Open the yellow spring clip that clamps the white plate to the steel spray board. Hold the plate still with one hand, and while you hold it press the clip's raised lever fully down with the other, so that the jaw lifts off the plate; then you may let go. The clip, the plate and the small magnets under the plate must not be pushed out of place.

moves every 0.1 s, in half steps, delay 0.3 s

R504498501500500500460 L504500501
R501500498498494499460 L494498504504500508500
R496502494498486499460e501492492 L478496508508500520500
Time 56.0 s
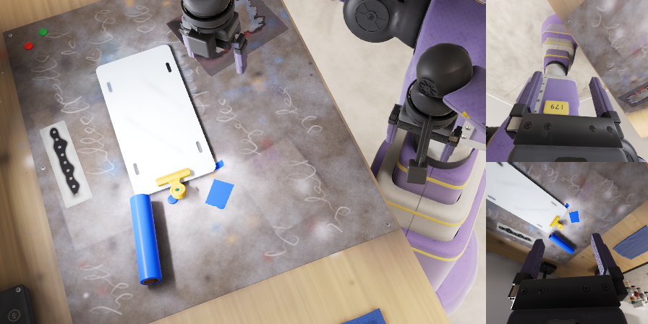C562 R480697397500600500590500457068e499665448 L551710365500600500409500543068e596672333

R493504489496480499460 L465496511512498527500
R491504484496476501460 L455496514514498532500
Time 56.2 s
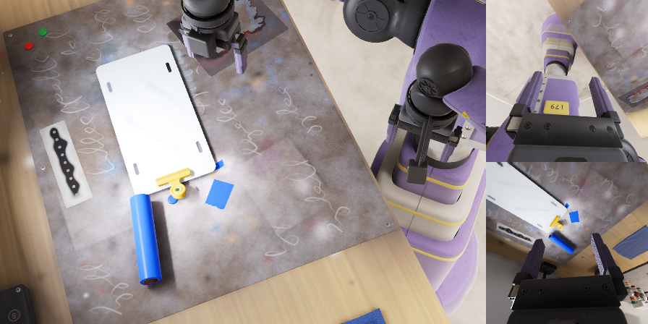C562 R480697397500600500591500458068e499664448 L551710365500600500409499543068e596672333

R487506483496474501463 L450494517514500534500
R487508483494474498500 L447492518513500536500
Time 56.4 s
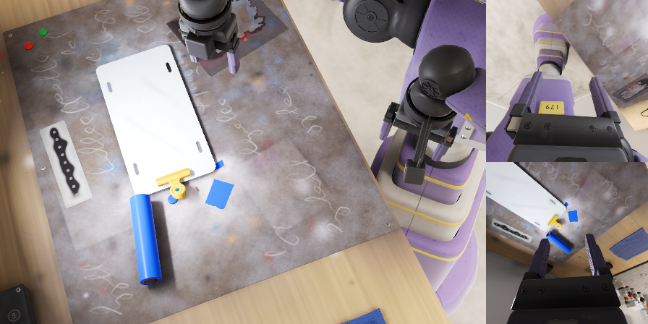C562 R479697396501600499593499464044e499664447 L547709366491599504410490542068e596673332

R487508483494474498500 L447492518515498537500
R487506483496474501500 L448492516515498537500
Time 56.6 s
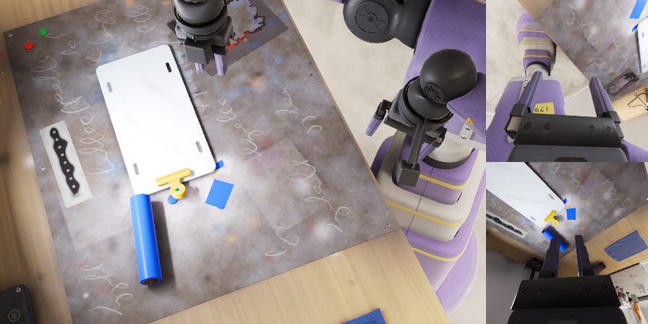C562 R477698393501600497597498476008e497665445 L540709368476596511412473540068e596676331

R489504484496474501500 L448490516515500537500
R489506484494474498500 L450490517515500537500
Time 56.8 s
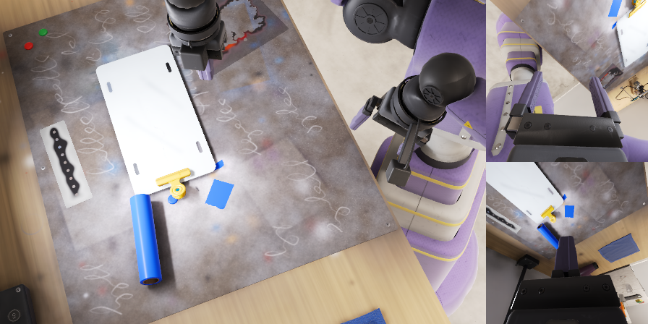C562 R476699391503600496598497483000e496666444 L536708369466593515416463539068e596677331

R487506483494474498500 L450490517515498537500
R487506483496474501500 L450490517516498535500
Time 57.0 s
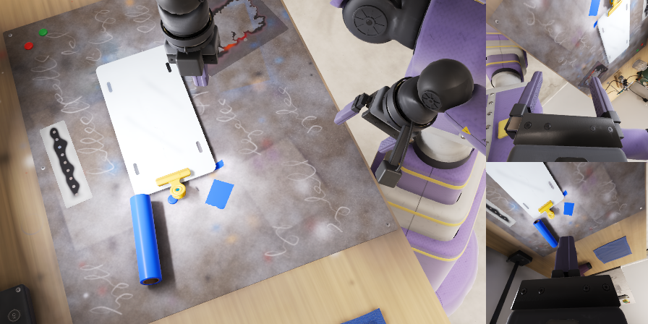C562 R474700389503600494600497493000e495667443 L529707371454587520421450536068e596680330

R488506485496474501500 L450490517516500535500
R488506485494474498500 L451488515515500537500
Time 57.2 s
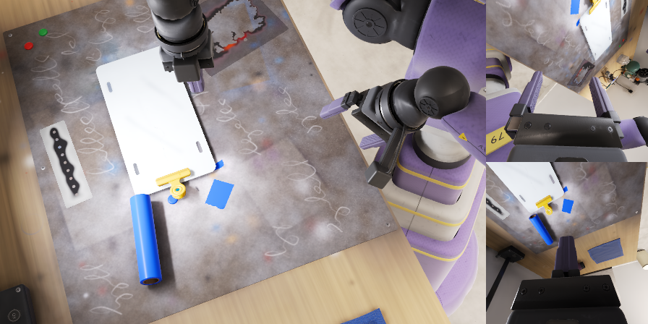C562 R472701387505600493600495503000e493667441 L524707372443578524429438532068e595683329

R489506484494474498500 L451488515515498537500
R489506484496474501500 L451490515515498537500
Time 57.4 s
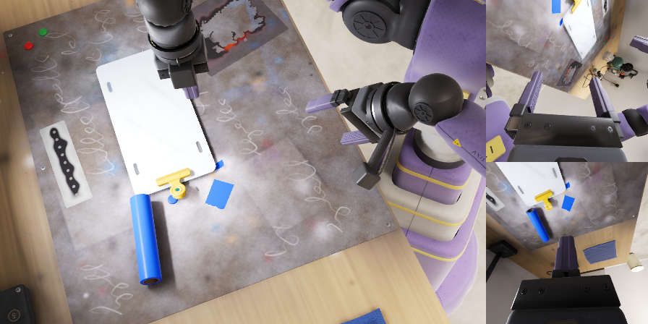C562 R470702385506600492599495514000e492668439 L518705374433569528437427528068e594687329

R489506484496474501500 L453488516515498537500
R489506484494474498500 L453488516515498537500
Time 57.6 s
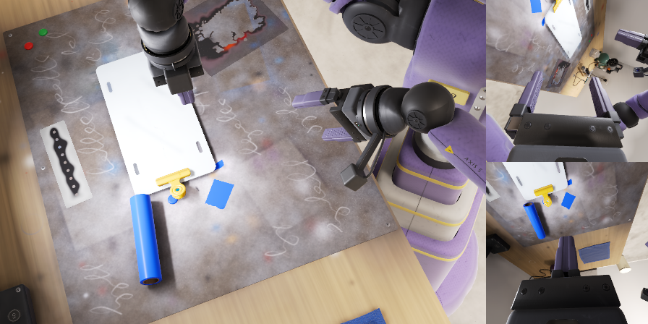C562 R468702383508599491597495524000e491668437 L512704375425557532447418523068e592691329

R489506484494474498500 L453488516516500535500
R487506483496476501500 L454488516516500535500
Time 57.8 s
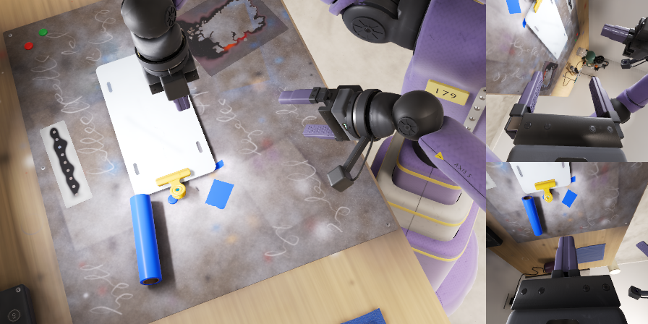C562 R467703381509599490594495533000e491668435 L506703377417545534459411518068e590696330

R490506486496478501500 L459488514513498532500
R493504489496480501500 L469490511510498527500
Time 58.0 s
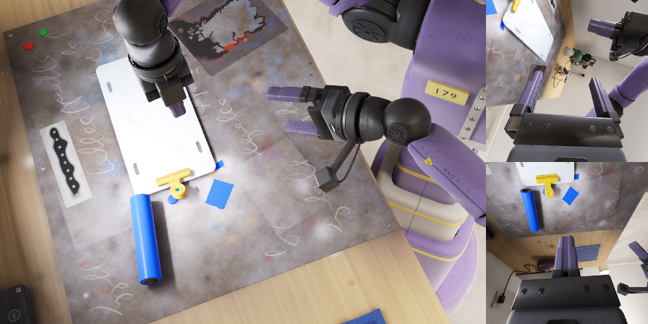C562 R465704379511599489590495543000e490668432 L500702379412531536471405512068e588702332

R497502495498488499500 L482494509506500519500
R503498499498496499500 L496496505504500508500
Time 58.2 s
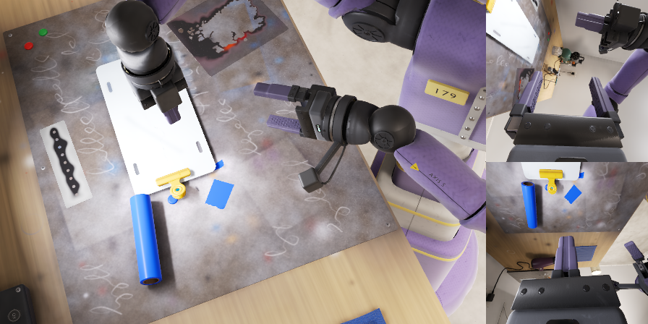C562 R463705377512599488585496553000e489668428 L494701380409516537485401506068e583711336

hold
L504498501
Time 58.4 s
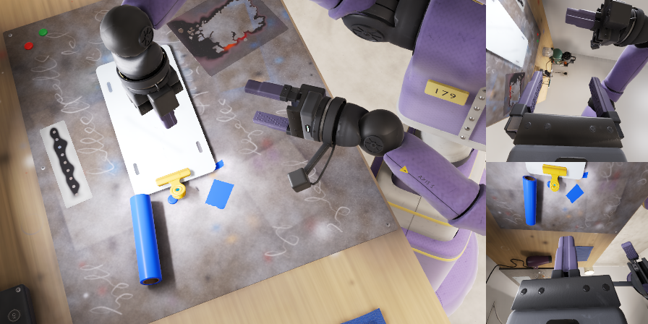C562 R462706376513598488582496557000e489668426 L491700381408508538493400503068e582715338

hold
hold
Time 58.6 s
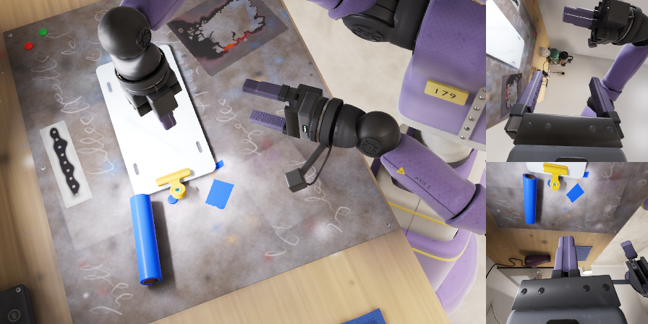C562 R462705376513598488581496558000e489668426 L491700381408507538493400503068e582715339

hold
hold
R509498505 L507498504
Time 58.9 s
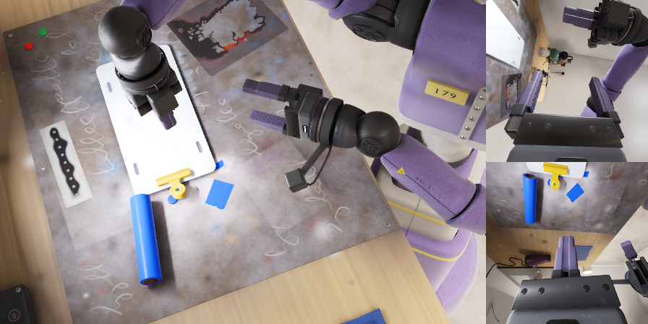C562 R462705376513598488582496558000e489668427 L491700381408507538493400502068e582715339

Le499492497
hold
hold
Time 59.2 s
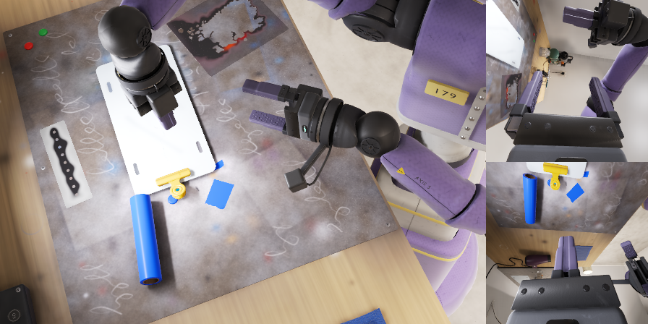C562 R462705376513598488582496558000e489668427 L491700381408507538493400503068e582715339

L504498501
Le498478493
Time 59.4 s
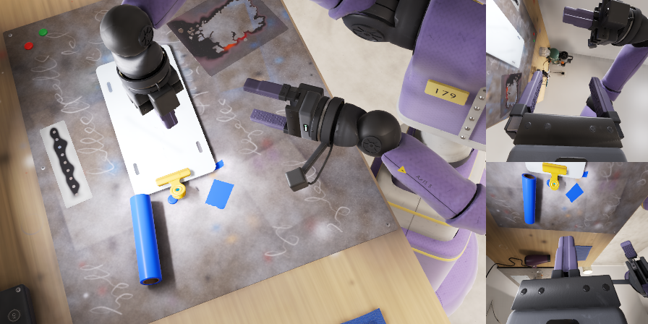C562 R462705376513598488582496558000e489668427 L491700381408507538493400503068e582715339

Le501460485
Le501450484
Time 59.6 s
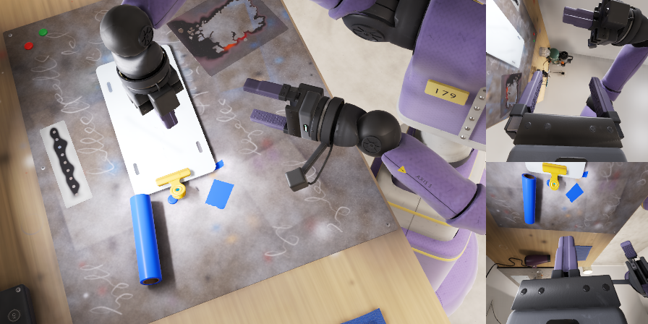C562 R462705376513598488582496558000e489668427 L491700381408507538493400502068e582714338

Le500450487
Le501450490
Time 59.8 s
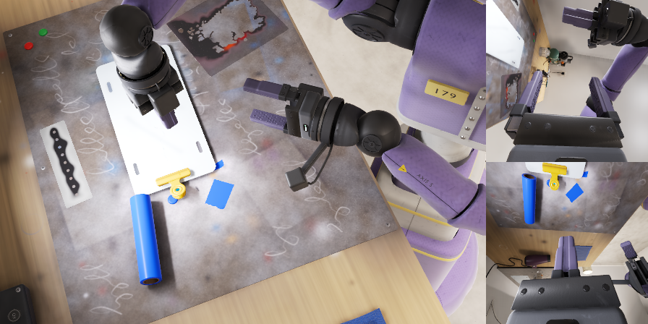C562 R462705376513598488582496558000e489668427 L491700381408507538493400503068e582713338

Le500454494
Le499458496
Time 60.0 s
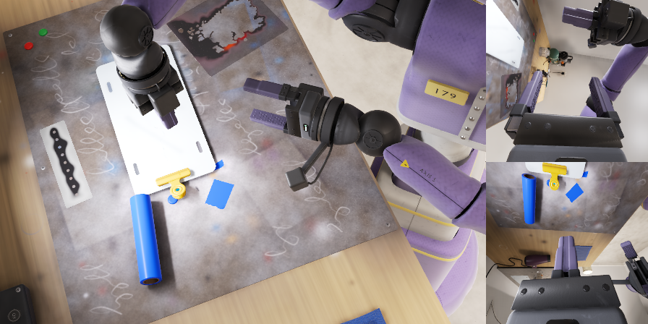C562 R462705376513598488582496558000e489668427 L491700381408507538493400503068e583708336

hold
hold
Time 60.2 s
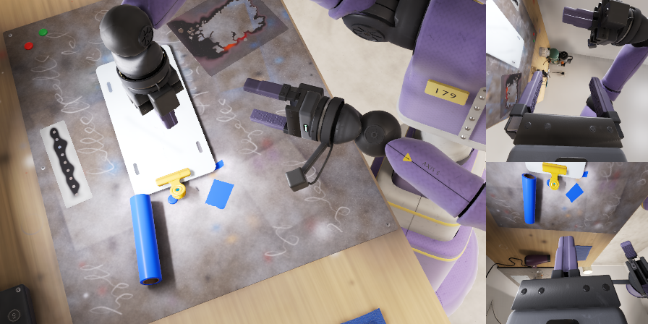C562 R462705376513598488582496558000e489668427 L491700381408507538494400503068e583703335

hold
hold
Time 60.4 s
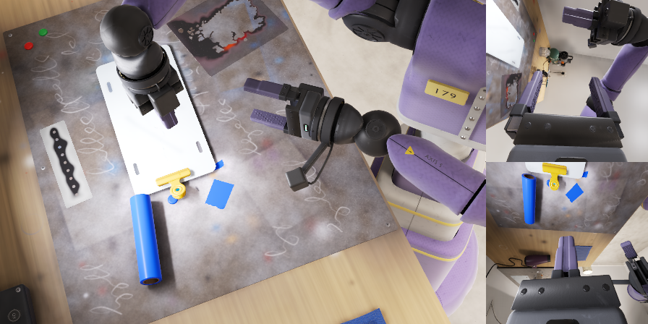C562 R462705376513598488582496558000e489668427 L491700381408507538493400503068e583698334

R506502502 L504502501
R506512502e496514492 L504512501e497526501
R504524501e494532492 L504526501e496552501
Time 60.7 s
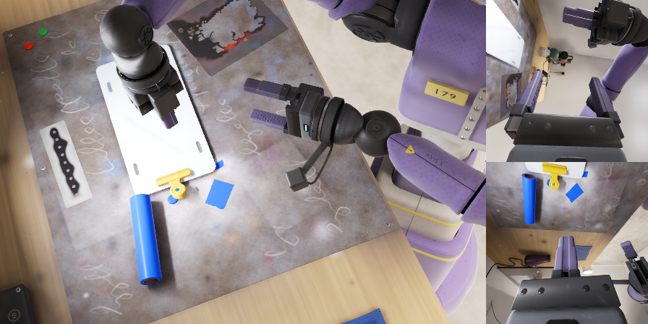C562 R462705376513598488582496558000e489668427 L491700381408507538493400503068e583697334

R504536501502500501500e494544492 L502536501e493568502
R504546501e494550494 L502544501e494578504
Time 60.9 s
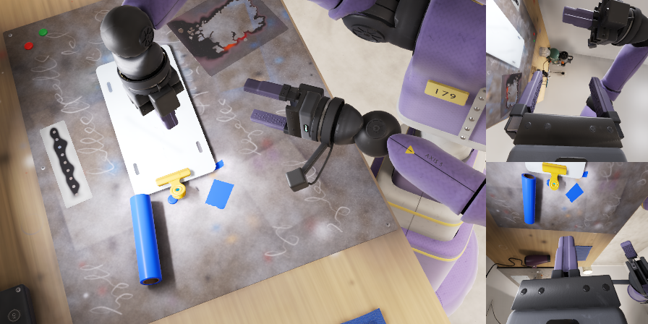C562 R462707376513598488582496558000e489669427 L491701381408507538493400503068e583700334

R503552503e492554497 L504550501e494582504
R503546503e493552496 L503546503e494572504
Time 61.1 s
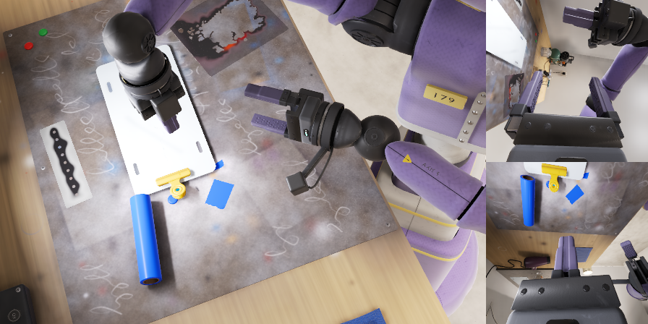C562 R462711376513598488582496558000e488674427 L491705381408507538493400502068e583708334

R506538502e496546494 L504540501e495562503
R506536502e496542492 L504538501e495560503
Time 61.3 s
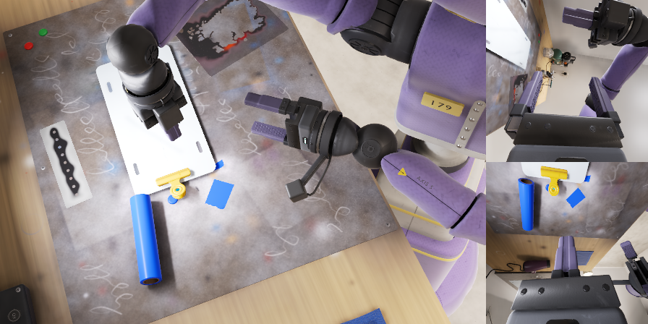C562 R462715376513598489582496558000e488677427 L491710381408507538493400502068e583712334

R506540502e496544494 L504540501e494562504
R503538503e496544494 L504536501e492558504
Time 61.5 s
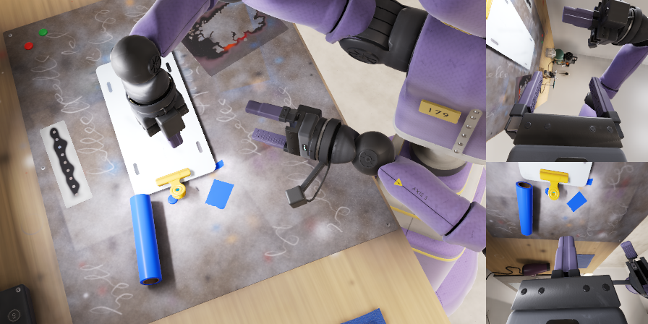C562 R462721376513598488582496558000e487683428 L491715381408507538493400503068e582721335

R503538503e496544494 L503538503e492562506
R504540501e496544492 L503540503e494564506
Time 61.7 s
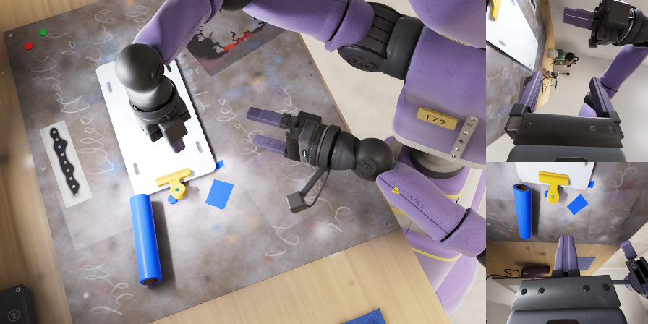C562 R462725376513598489582496558000e487688428 L491719381408507538493400503068e582728335

R504538501e496544492 L504538501e492560506
R505538504e496546494 L504538501e493564508
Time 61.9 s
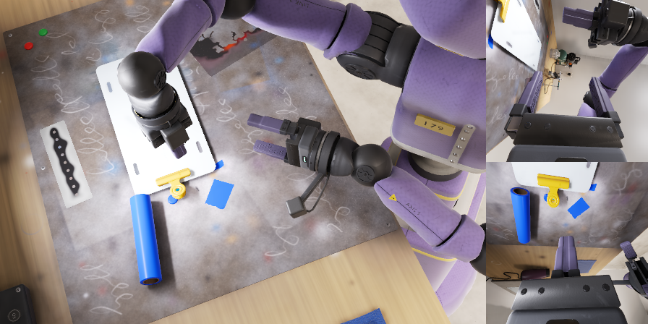C562 R462729376513598488582496558000e486693428 L491724381408507538493400503068e581735335

R505536504e496546494 L503538503e492564510
R503538503e496546494 L503538503e491566514
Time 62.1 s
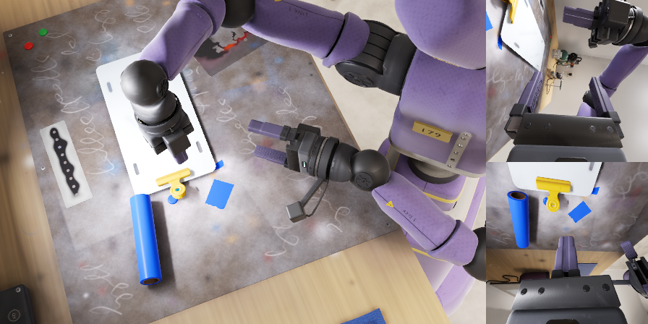C562 R462734376513598488582496558000e486699428 L491728381408507538493400502068e580742336

R505536504e496542494 L504534501e490568516
R506524502e498538493 L503524503e486560516
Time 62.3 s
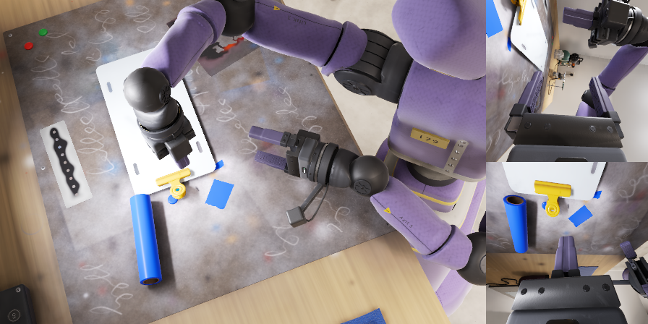C562 R462739376513598488582496558000e485707428 L491734381408507538493400503068e579753338

R506510502e498522493 L505512504e488544517
R502512501 L500500500
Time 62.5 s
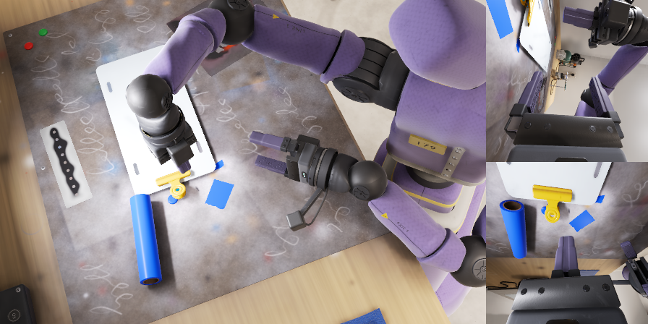C562 R462743376513598488582496558000e485709428 L491737381408507538493400502068e579757338

R500520500
hold
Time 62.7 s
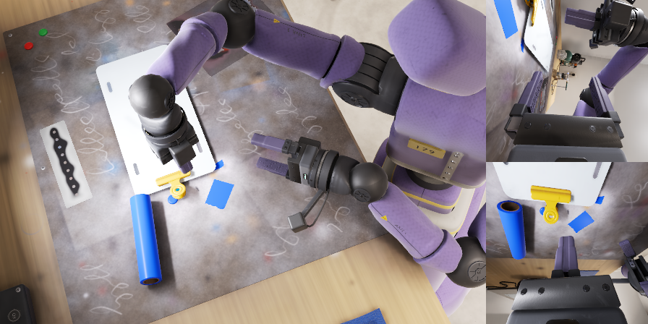C562 R463742376513598487582497558000e485712428 L492738381408507538494400503068e578762340

hold
hold
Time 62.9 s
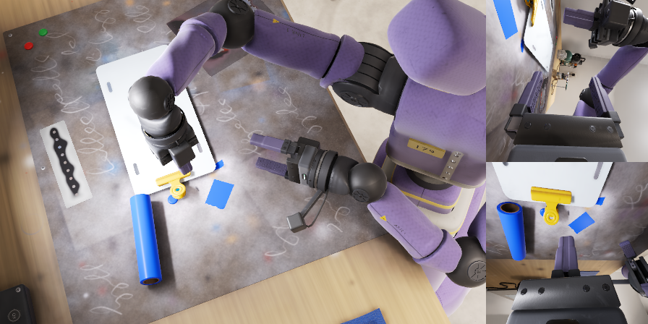C562 R462744376513598488582496558000e485713428 L491738381408507538493400503068e578762340

L504498501
Le501472477
Le505446461
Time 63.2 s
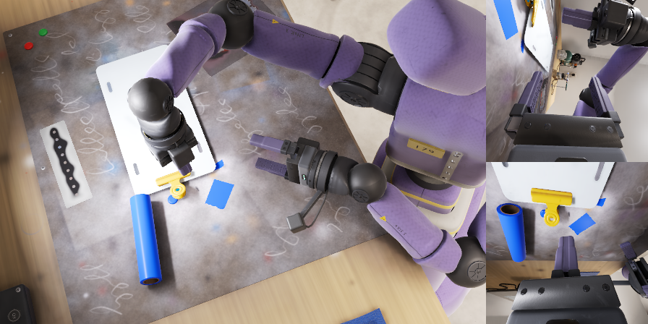C562 R462744376513598488582496558000e485713428 L491738381408507538493400503068e578762340

Le506440464
Le503442473
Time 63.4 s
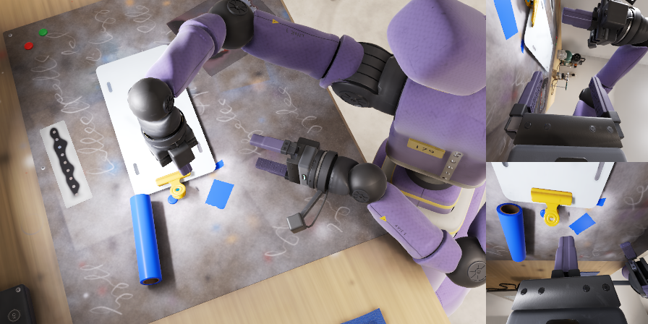C562 R462744376513598488582496558000e485713428 L491738381408507538493400502068e578762340

Le503444478
Le501448484
